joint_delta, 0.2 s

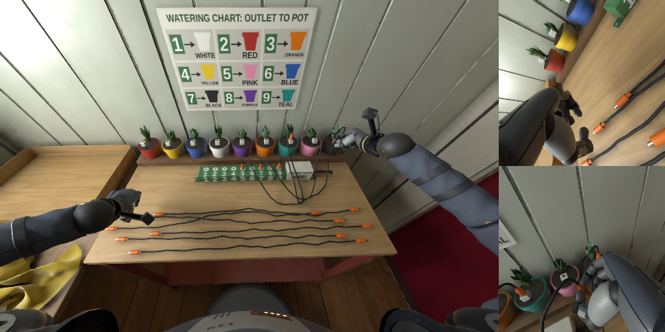R joints 37 63 -36 107 43 -51 94, 623 -320 178, 43 56 -70, 78 -63 -2, 2, tips 18 35 106, 19 58 108, 7 45 63, -10 42 56, -22 42 51. L joints 35 87 -66 133 19 -65 63, 401 405 55, 1 36 -93, -100 -2 -2, 10, tips 18 -29 107, 18 -64 108, 6 -43 74, -10 -40 66, -22 -39 60. Torso joints 681. Base. Head 0 48. Camera 129 0 591, 67 0 -74, 0 -100 0

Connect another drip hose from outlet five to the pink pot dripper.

R490438515429464580518499t501509496i502491494m500500500r500500500l501499501 L500500500500500500500501t501500500i501500500m499500500r500500500l500500500 B500500500
